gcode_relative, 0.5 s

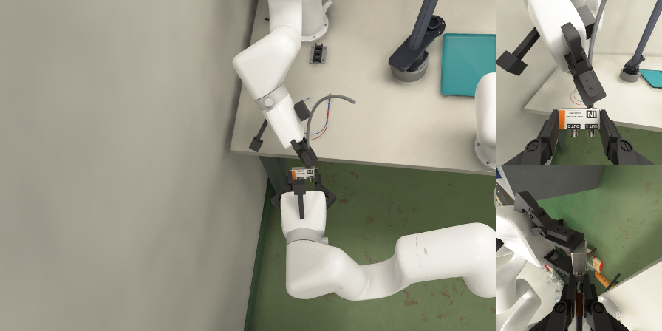R 439 18 198, 19 76 -62, -50 -47 -73, 10. L 487 47 174, -70 -66 -28, -68 73 0, 54. Camera 700 358 1247, -13 -38 -92, -68 71 -19

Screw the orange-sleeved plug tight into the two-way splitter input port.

T1 G91 G1 X-0.2 Y-0.2 Z-1.0 A12.6 B16.2 C-18.1 S0.0
T2 G91 G1 X0.0 Y0.0 Z0.0 A0.0 B0.0 C0.0 S44.7
